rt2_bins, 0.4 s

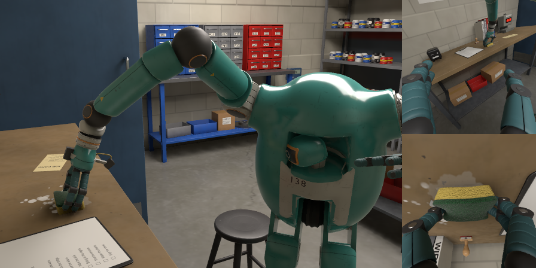R 427 -602 22, 28 -27 -92, 71 71 0, 76, tips 0 -51 145, 12 41 147, -12 41 147. L 398 114 187, 32 -94 -13, -92 -27 -29, 126, tips 0 75 145, 12 -74 147, -12 -74 147. Camera 1155 8 446, -91 -31 -27, -32 95 -1

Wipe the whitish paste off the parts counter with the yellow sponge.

0 122 120 128 127 128 128 133 128 128 128 128 128 128 128 128 128 128 128 128 128 128 128 0 128 128 128 128 128 128 128 128 128
